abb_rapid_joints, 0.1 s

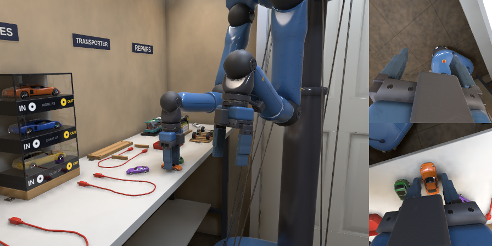R joints -41 17 80 0 -96 -106, 426 87 20, 0 0 -100, 55 84 0, 46. L joints 41 -9 133 0 -114 -24, 312 413 144, 13 11 -98, 29 -96 -7, 94. Torso joints 717. Base. Camera 508 1064 356, -13 -97 -19, -99 13 -1
T_ROB_R: MoveAbsJ [-41.3,16.7,79.7,-0.1,-96.3,-105.6], vmax, fine, tool0;
T_ROB_R: g_MoveTo 46.4;
T_ROB_L: MoveAbsJ [40.5,-8.9,132.7,0.1,-113.7,-24.1], vmax, fine, tool0;
T_ROB_L: g_MoveTo 94.0;
Set_torso [717.5];
Set_base [0.0,0.0,0.0];

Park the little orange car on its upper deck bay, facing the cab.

T_ROB_R: MoveAbsJ [-41.3,16.7,79.6,-0.1,-96.2,-105.6], vmax, fine, tool0;
T_ROB_R: g_MoveTo 24.4;
Set_base [0.0,0.1,0.0];
